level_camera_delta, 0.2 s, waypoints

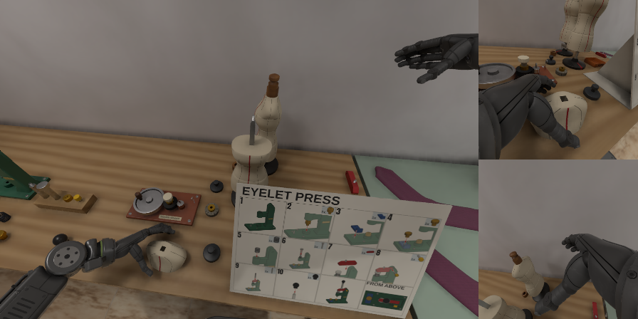R 337 158 406, -79 59 18, 22 0 98, 81, tips 13 -22 96, 18 101 97, 4 102 98, -11 102 95, -24 98 78. L -212 564 187, 74 64 -22, -29 0 -96, 81, tips 12 15 100, 18 -96 99, 3 -99 99, -10 -98 97, -23 -95 80. Base. Camera 601, 0 72 69, 100 0 0

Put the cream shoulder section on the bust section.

R500500500t500500500i500501500m500500500r500500499l500501499 L504505499500500500500t500498501i500501501m500501501r500500500l500500500 B500500500
